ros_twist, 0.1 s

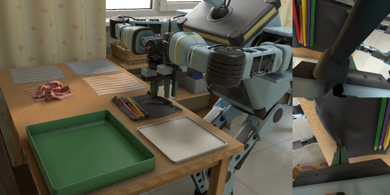R 361 -112 17, 0 2 -100, 100 -2 0, 2. L 364 6 63, 0 2 -100, -100 2 0, 23. Base. Camera 1028 847 506, -50 -77 -40, -85 53 5

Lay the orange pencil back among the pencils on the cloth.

right_twist: {linear: {x: 0.000, y: 0.000, z: 0.000}, angular: {x: 0.00, y: 0.00, z: 0.00}}
right_gripper: {position: 0.005}
left_twist: {linear: {x: 0.157, y: 0.004, z: 0.032}, angular: {x: 0.00, y: 0.00, z: 0.00}}
left_gripper: {position: 0.021}
cmd_vel: {linear: {x: 0.000, y: 0.000}, angular: {z: 0.00}}
